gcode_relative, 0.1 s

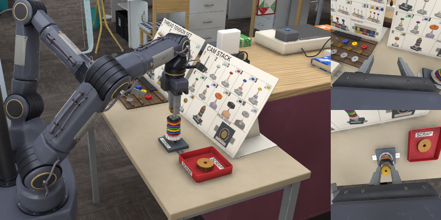R 522 -119 142, 0 0 -100, 0 -100 0, 26. L 462 97 131, 84 23 -50, 26 -96 0, 66. Base. Camera 23 -1162 723, 36 81 -45, 92 -40 1

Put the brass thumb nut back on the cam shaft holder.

T1 G91 G1 X0.0 Y0.0 Z0.0 A0.0 B0.0 C0.0 S0.4
